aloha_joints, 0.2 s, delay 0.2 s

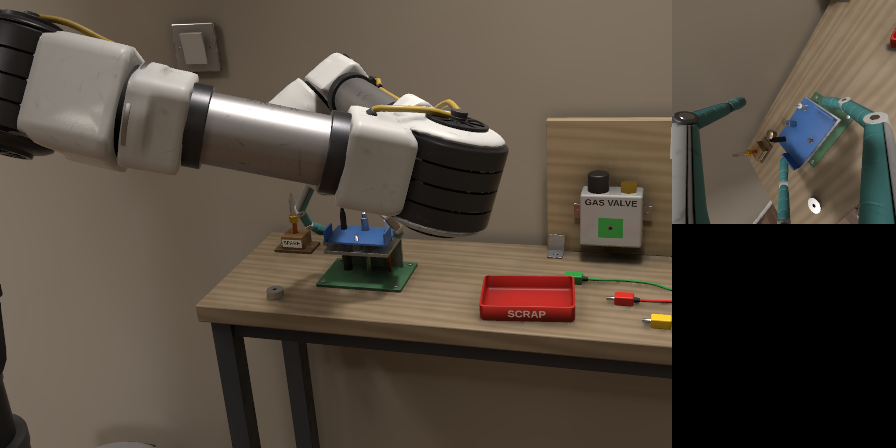R joints 58 57 -66 116 -140 60 49, 618 -160 114, 70 17 -70, -68 -17 -72, 129, tips 0 -71 199, 61 35 200, -61 35 200. Torso joints 419. Base. Camera -429 -867 597, 75 55 -37, 55 -83 -10
[1.009, 1.000, -1.152, 2.024, -2.446, 1.052, 0.849, 0.74, 0.000, -0.071, 0.199, 0.061, 0.035, 0.200, -0.061, 0.035, 0.200, 0.419, 0.000, 0.000, 0.000]

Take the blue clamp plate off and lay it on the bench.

[1.007, 0.998, -1.153, 2.023, -2.450, 1.051, 0.849, 0.65, 0.000, -0.071, 0.199, 0.050, 0.029, 0.201, -0.050, 0.029, 0.201, 0.419, 0.000, 0.000, 0.000]
